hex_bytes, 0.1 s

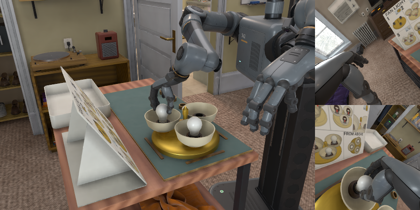R 4 392 842, -1 100 -1, -71 0 70, 39, tips 15 18 124, 26 74 125, 6 73 124, -13 42 57. L 218 241 473, 0 100 0, 88 0 48, 96, tips 17 13 122, 29 -106 123, 6 -107 125, -18 -107 121. Camera 518, -1 41 91, 100 3 0

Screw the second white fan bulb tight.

800800800800800800BFB800800800800800800800800800800800800800800800800800800000800800800800800800800800800800800800
